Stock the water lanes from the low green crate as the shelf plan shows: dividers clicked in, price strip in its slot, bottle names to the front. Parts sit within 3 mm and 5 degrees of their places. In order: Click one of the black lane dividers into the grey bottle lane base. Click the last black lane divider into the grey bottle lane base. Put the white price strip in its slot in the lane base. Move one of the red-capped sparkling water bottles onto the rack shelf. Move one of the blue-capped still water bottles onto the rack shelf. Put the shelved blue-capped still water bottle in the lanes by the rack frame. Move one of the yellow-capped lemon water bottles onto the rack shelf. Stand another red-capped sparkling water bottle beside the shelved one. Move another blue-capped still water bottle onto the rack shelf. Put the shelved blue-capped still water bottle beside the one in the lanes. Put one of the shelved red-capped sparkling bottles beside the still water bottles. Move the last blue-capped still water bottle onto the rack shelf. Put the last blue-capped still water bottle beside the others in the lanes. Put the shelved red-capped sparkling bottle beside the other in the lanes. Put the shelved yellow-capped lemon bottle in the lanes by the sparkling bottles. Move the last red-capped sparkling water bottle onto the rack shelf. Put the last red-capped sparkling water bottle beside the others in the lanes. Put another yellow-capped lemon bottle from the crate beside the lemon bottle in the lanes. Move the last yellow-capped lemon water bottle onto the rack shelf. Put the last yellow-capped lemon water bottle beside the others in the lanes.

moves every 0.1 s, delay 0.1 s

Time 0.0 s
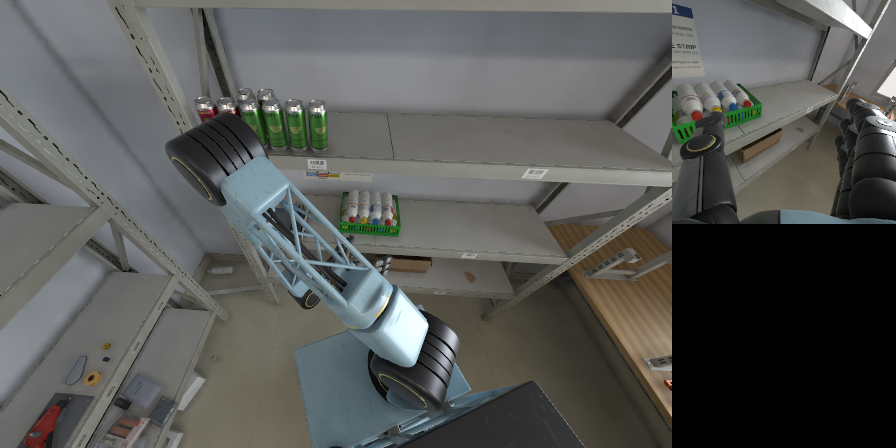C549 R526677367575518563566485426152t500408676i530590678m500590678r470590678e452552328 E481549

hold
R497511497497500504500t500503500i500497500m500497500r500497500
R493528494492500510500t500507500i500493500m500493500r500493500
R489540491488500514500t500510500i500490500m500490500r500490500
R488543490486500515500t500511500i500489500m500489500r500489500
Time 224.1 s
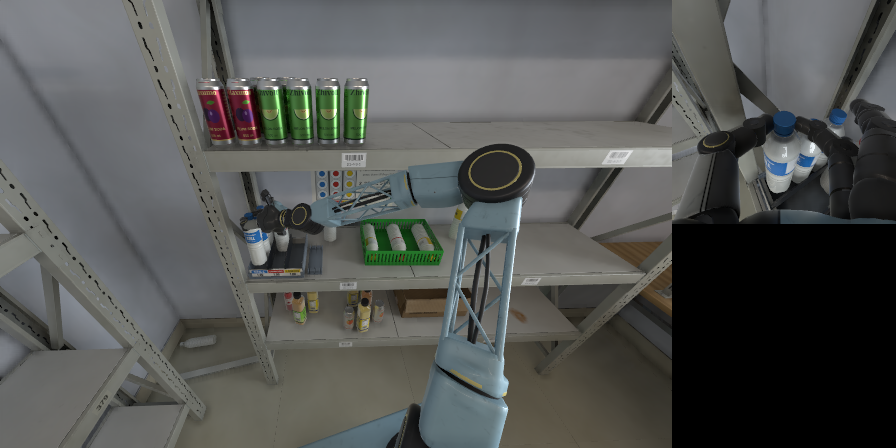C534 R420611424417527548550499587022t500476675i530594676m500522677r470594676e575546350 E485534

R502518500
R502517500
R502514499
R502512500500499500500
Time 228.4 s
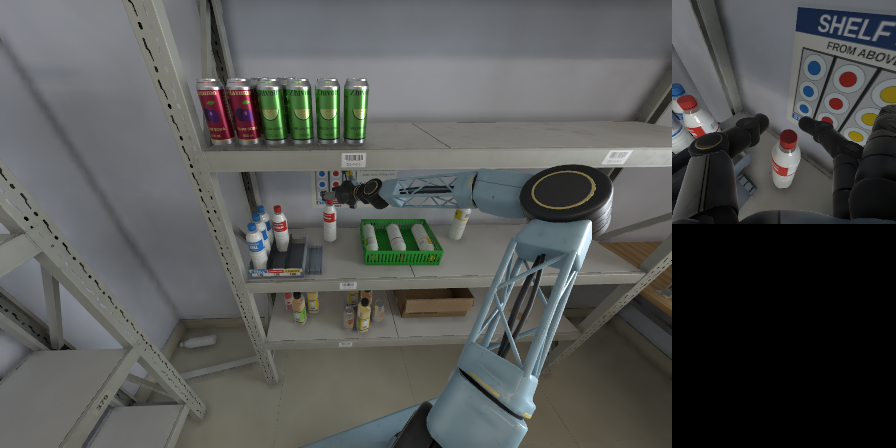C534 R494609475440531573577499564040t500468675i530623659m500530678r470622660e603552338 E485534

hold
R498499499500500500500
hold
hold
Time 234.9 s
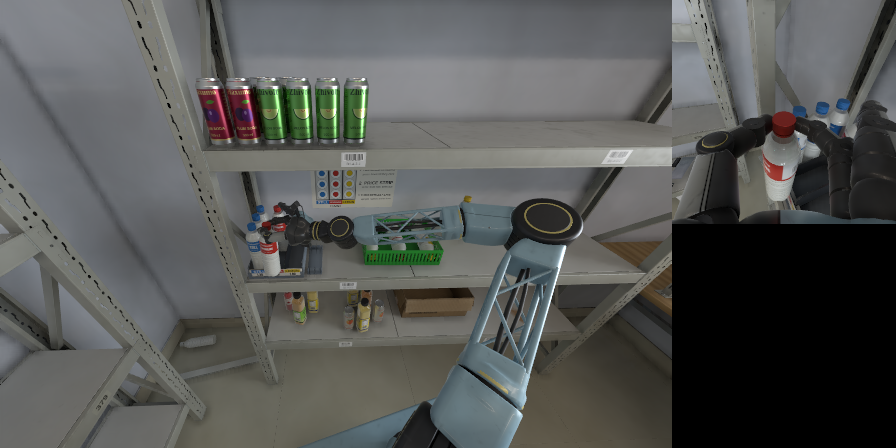C534 R439610409408518534535499594021t500476675i530606671m500521677r470597676e611573351 E485534

R499499536498500495500
R500499536499500495500
R499499534
R499499532
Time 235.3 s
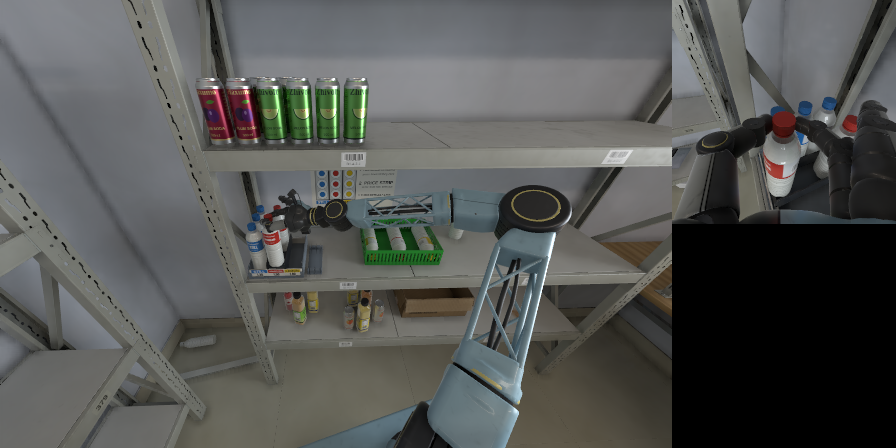C534 R438610421409525533534499594021t500476675i530606671m500521677r470597676e603568353 E485534

R500500530
R500499527500501500500
R500499520
R500499515
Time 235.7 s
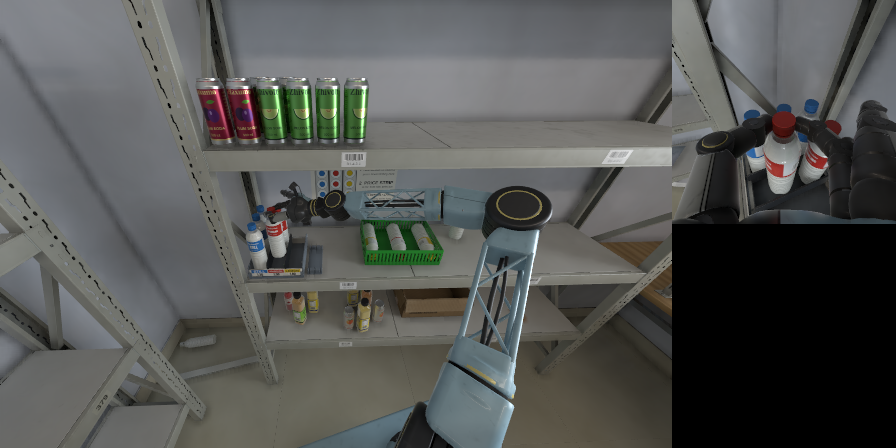C534 R438610435410527533534499594021t500476675i530606671m500521677r470597676e600571358 E485534

R500499510t500529487m500458478r500499500
R500498507
R500498504
Rr500499500
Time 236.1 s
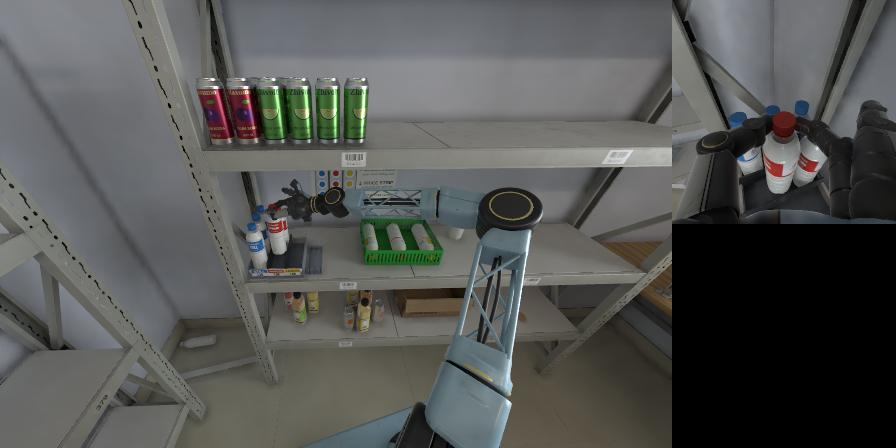C534 R437610440410527534534499594021t500476674i530606671m500521677r470596676e598573360 E485534

hold
hold
hold
R501506500500499500500
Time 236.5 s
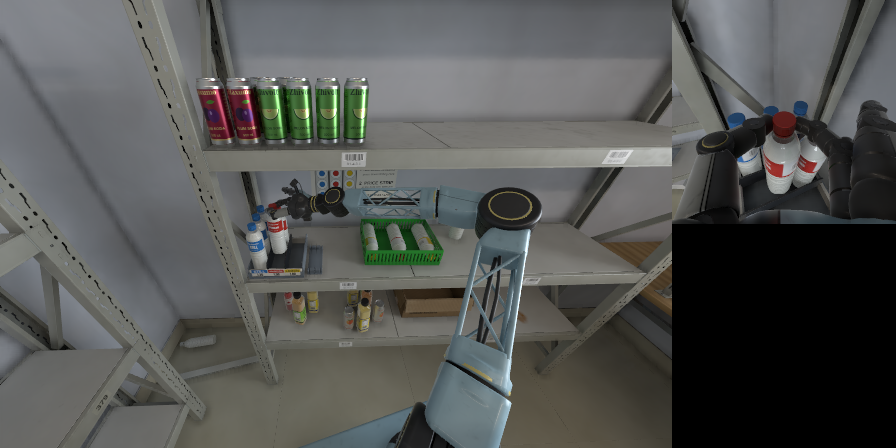C534 R437610441410527534535499594021t500476674i530606671m500521677r470595676e598573360 E485534

R500513501500498500500
R500518502
R500518501500498500500
R500516500500498500500
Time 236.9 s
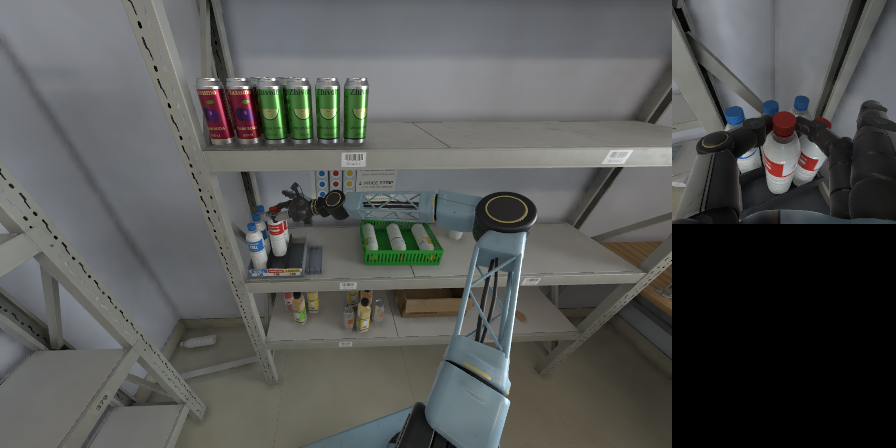C534 R437615442409527532533499594021t500476674i530606671m500521677r470595676e599577362 E485534

R501514501500498500500
R500510501500498500500
R500507500
R500504500
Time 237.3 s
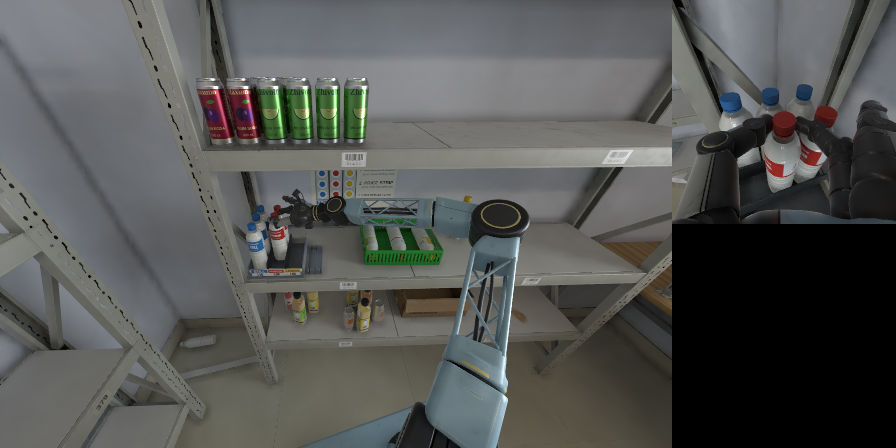C534 R438621442408527530531499595021t500476674i530606671m500521677r470595676e600584365 E485534

hold
R501501500
hold
hold
R499501500
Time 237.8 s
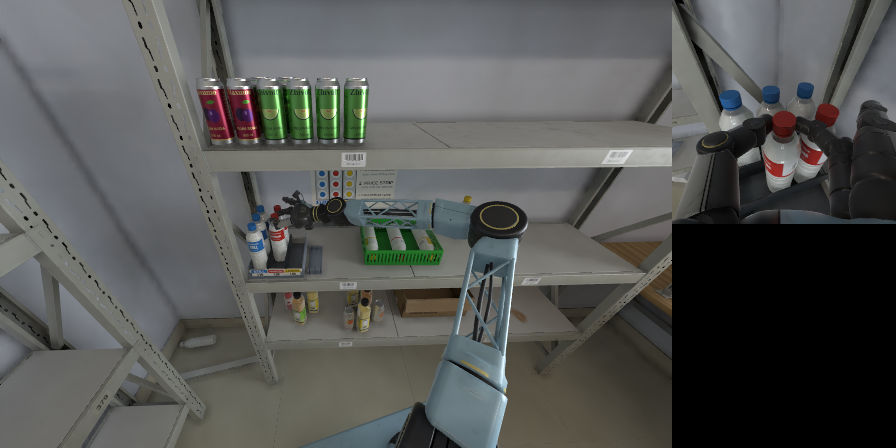C534 R437622442408527529530499595021t500476674i530606671m500521677r470595676e600585366 E485534

R498502500t500522491i500501499m500467485
Rt500508497m500488496
Rt500499500i500501500m500500501
Ri500502499m500501500
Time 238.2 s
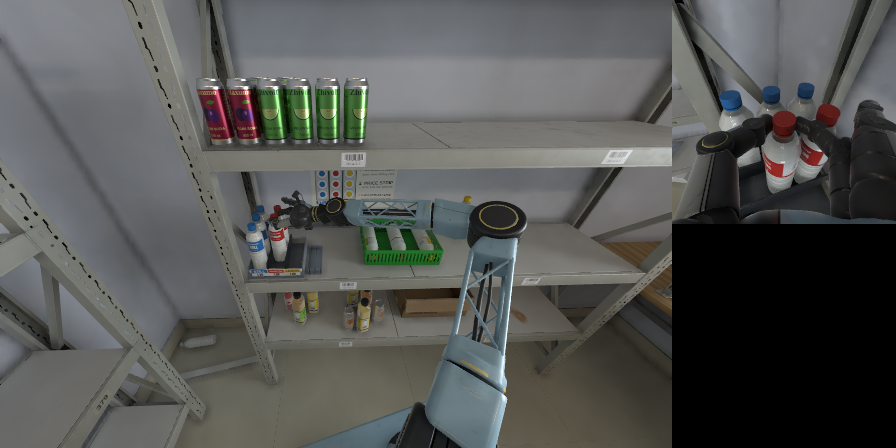C534 R437622442408527529530499595023t500476675i530603673m500522677r470595676e600585366 E485534

hold
Rt500500499
Rt500498500m500502500
Rt500496500m500503500
Rt500496500m500504500
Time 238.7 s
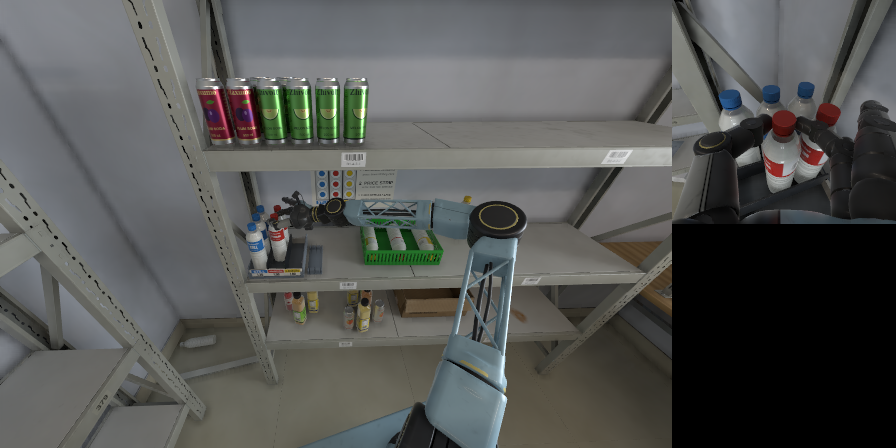C534 R437622442408527529530499595028t500473675i530606672m500524677r470595676e600585366 E485534

Rm500502500
R501496500t500498500i500508494m500502500r500514493
R504481499t500499501i500512491m500502500r500517491
R510465499t500498501i500510493m500503500r500517490
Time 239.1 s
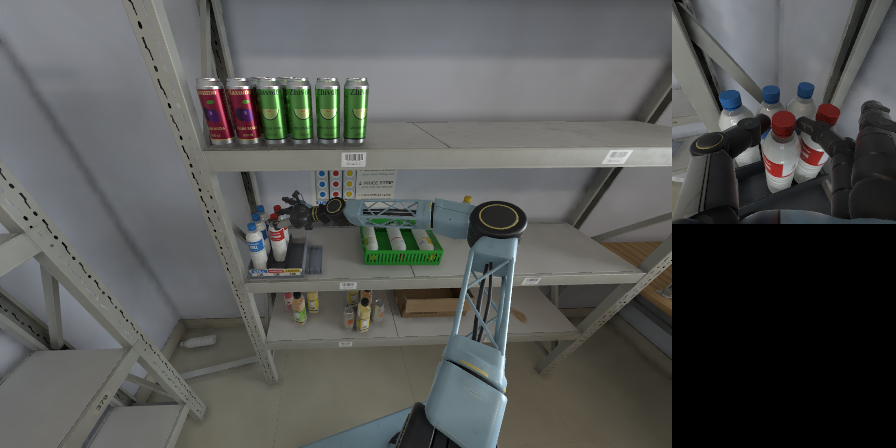C534 R437622442408527529530499595034t500470675i530609670m500527678r470601673e600585365 E485534

R522463500500502499500t500498501i500511491r500516489
R535472504499504499500i500509493r500514490
R546483507499505500500r500511492
R552492508500505500500
